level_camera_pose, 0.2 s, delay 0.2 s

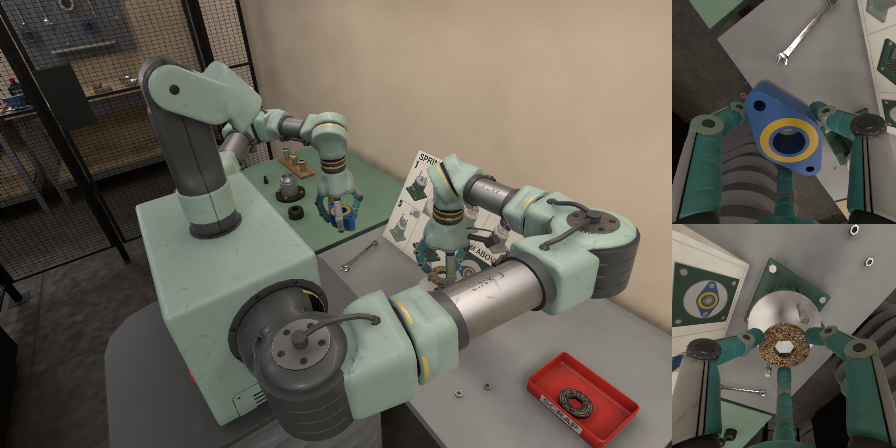R 180 585 627, 0 100 2, -87 1 -49, 52, tips 0 -34 146, 30 17 146, -30 17 146. L -45 543 807, 0 100 0, 86 0 51, 55, tips 0 39 147, 30 -17 146, -30 -15 146. Base. Camera 758, -6 57 82, 99 10 0
R545646407500600502413501451052t500500500i500500500m500500500 L489636452500600500586500551055t500500500i500500500m500500500 B500500500

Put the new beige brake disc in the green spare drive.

R545653407500600501413501450037t500510497i487492496m513492496 L489635452500600500586500551040t500480494i490515495m505509497
